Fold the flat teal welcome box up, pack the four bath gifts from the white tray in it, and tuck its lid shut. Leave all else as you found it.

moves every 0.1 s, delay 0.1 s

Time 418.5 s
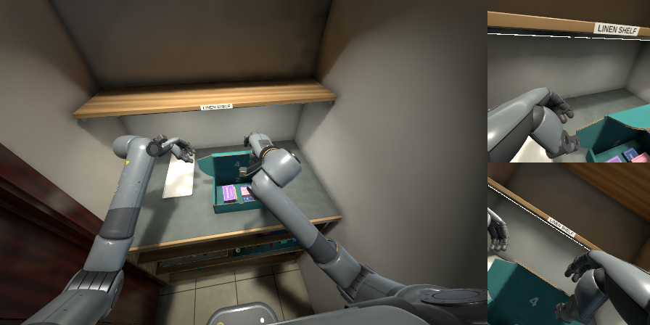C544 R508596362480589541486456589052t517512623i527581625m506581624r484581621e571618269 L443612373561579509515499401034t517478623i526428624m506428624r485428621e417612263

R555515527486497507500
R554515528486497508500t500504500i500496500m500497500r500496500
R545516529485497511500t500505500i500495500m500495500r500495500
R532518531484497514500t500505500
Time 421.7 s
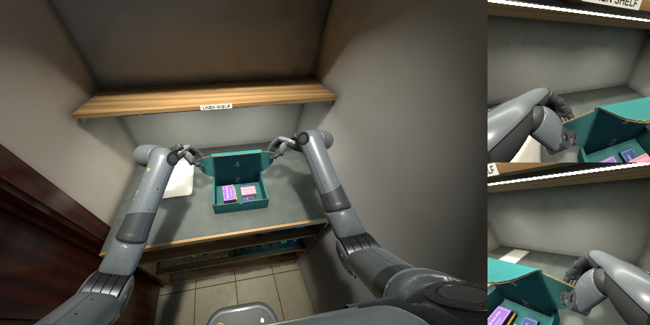C544 R529622387439579490486502599016t517532623i525563624m506564624r486564621e571611282 L452622375561579510518498402017t517470623i525437625m506436624r486437621e422614262

Rt500501500i500498500m500497500 Lt500499501i500502500m500503500
Rt500506498i500497499m500497499 Lt500495499i500504499m500502499
Rt500496501i500502500m500500501 Lt500503501i500498501m500500501
Rt500501500i500499500m500499500 Lt500497500i500501500m500501500
Rt501510497i500494499m500497499 Lt501488497i500506498m500504499
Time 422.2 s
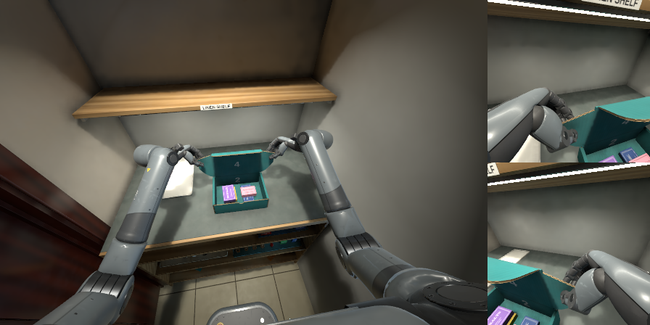C544 R529622387439579490486502599011t517535622i525562624m506562624r486562621e571611282 L452622375561579510518498402013t517467623i525439624m506437625r486438621e422614262

Rt502522492i499488496m500493497 Lt500501500i500501500m500501500
Rt502521492i499488496r500497500 Lt500503501i500498501
Rt502514495m500495499r500495500 Lt499506502m500500501r500502500
Rt503516493i499489496m500495498 L501500500t500501500i500499500r500503500
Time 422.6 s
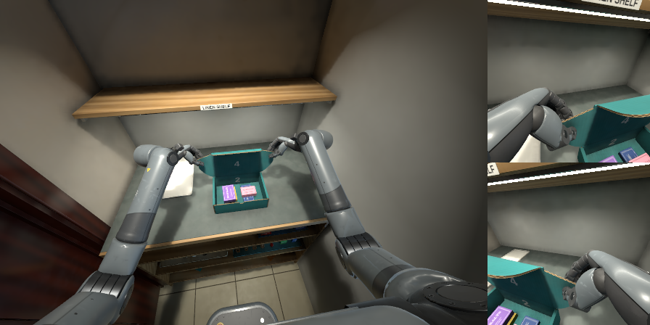C544 R529622387439579490486502599000t517543620i524557623m506559623r486560621e571611282 L452622375561579510518498402010t517466623i525440625m506439625r486438621e422614262

Ri499488496m500494498r500496500 Lt501488496i499508497m500504498
Rm500493498r500497500 Lt500499500i500501500m500501500
R500500500499500500500t502514494m500494498 Lt501492498i500505499m500503499
Rt502513495i499489496r500496499 Lt502486495i499508497m500504498r500504500
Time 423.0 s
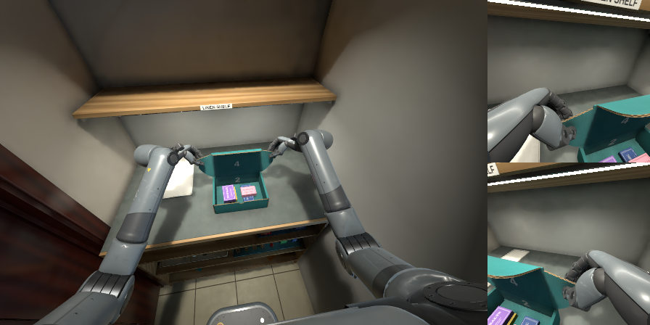C544 R529622387439579490486502599000t517543621i524557623m506558624r487556621e571611282 L452622375561579510518498402003t517462622i524442624m506441624r486441621e422614262

Rt502512495i499491496m500495498 Lt503479491i499513495m500507497r500505500
R499501498500502500500t503518492i499488495m500494497r500496498 L500500499500498500500t502480491i499512495
R499501497500504500500t503519491i499487495r500497499 L501500498500496500500i499512495r500505498
R499501494500508500500t503520491m500493497 L502501495500493500500t503480491i499512495m500506498r500506498
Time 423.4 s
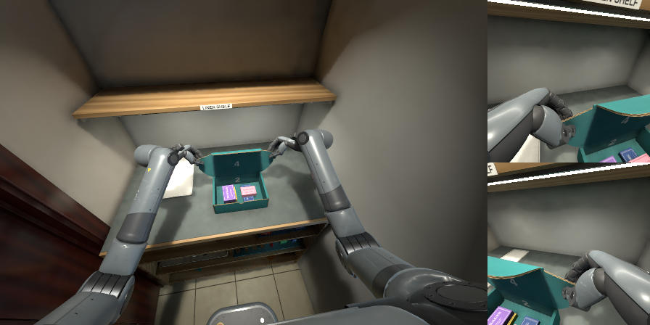C544 R529622387439579491488502599000t517542621i524556623m506557624r487554621e570612281 L452622375561579511520498402000t517458621i524444623m506443623r487444622e422615261

R498501492500512500500r500499500 L503501494500489500500i499513495
R497501489501517500500 L505501491500483500500m500506498r500505498e511510484
R496502486501522500500i499486494r500498499 L506501489500479501500e506509481
R495502484500525500500 L508502488501477500500e504508482
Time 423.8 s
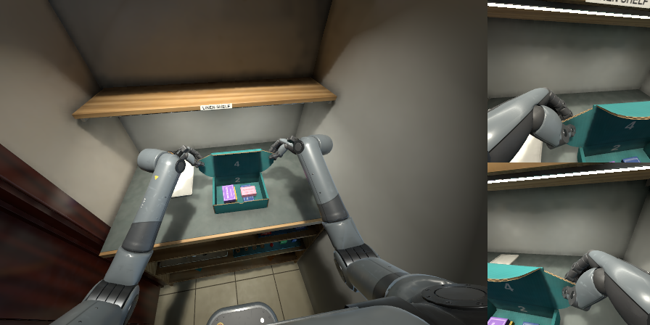C544 R529622384439579505509501600000t517543621i524556624m506558624r487554621e567618272 L453622372557579523539499408000t517458621i524445624m506444624r487445621e426619254

R493502485500526500500e485513473 L510502488501475500500e508508485
R491502486500526500500e494509477 L512502489501475500500e509505491
R490502487501525501500e497506483 L513502491501475500500e506502497
R489502488501524501500e497503489 L514502492501476499500e503499503
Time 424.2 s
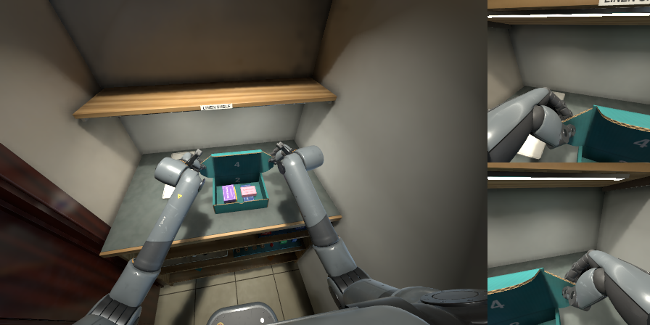C544 R528622379446579528546500589000t517543621i524556624m506558624r487554621e563622262 L455622368544579543569501428000t517458621i524445624m506443624r487445621e428621250

R487502489500523501500e499501495 L515502493501478499500i499512495m500506497e501497509
R487502490500517501500t503514495i499489496m500494498r500499500e501500499 L514502494501484500500t502486494i499509496m500504498r500503499e500497510
R488502492501510500500t502509496i499492497m500496498r500501500e502500499 L513502495501491500500t501491497i499507498m500503499r500501500e500498507
R489502493501502500500t501504498i500496498m500498499r500501500e503500498 L512502496500498500500t500496499i500504499m500501500e499499503
